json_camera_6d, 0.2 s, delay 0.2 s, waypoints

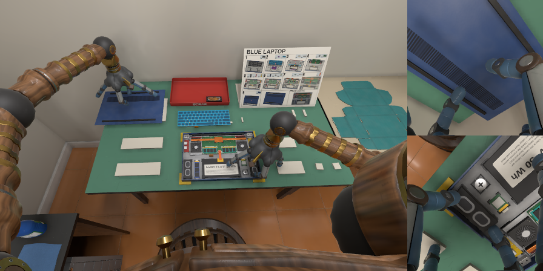R 228 127 841, -11 59 80, -5 -81 58, 72, tips 0 -45 178, 117 0 177, 0 46 178, -116 0 177. L -397 -200 991, -1 53 85, 3 85 -53, 54, tips 0 37 179, 146 0 157, 0 -37 178, -146 0 157. Base. Head -10 58. Camera 816, 0 -53 -85
{"right": {"position": [0.228, 0.127, 0.841], "rotation": [-0.993, -0.027, -0.113, -0.045, -0.810, 0.585], "gripper": 0.072, "thumb": [0.000, -0.045, 0.178], "index": [0.117, 0.000, 0.177], "middle": [0.000, 0.046, 0.178], "ring": [-0.116, 0.000, 0.177]}, "left": {"position": [-0.397, -0.200, 0.991], "rotation": [0.999, -0.021, 0.028, 0.032, 0.849, -0.527], "gripper": 0.054, "thumb": [0.000, 0.037, 0.179], "index": [0.146, 0.000, 0.157], "middle": [0.000, -0.037, 0.178], "ring": [-0.146, 0.000, 0.157]}, "base": [0.000, 0.000, 0.000], "head": [-0.175, 1.013]}

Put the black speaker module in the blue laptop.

{"right": {"position": [0.232, 0.127, 0.842], "rotation": [-0.995, -0.020, -0.101, -0.044, -0.806, 0.590], "gripper": 0.058, "thumb": [0.000, -0.026, 0.171], "index": [0.116, 0.000, 0.177], "middle": [0.000, 0.018, 0.167], "ring": [-0.116, 0.000, 0.176]}, "left": {"position": [-0.397, -0.200, 0.990], "rotation": [0.999, -0.029, 0.026, 0.039, 0.851, -0.524], "gripper": 0.054, "thumb": [0.000, 0.037, 0.179], "index": [0.146, 0.000, 0.158], "middle": [0.000, -0.038, 0.179], "ring": [-0.146, 0.000, 0.158]}, "base": [0.000, 0.001, 0.000], "head": [-0.175, 1.013]}
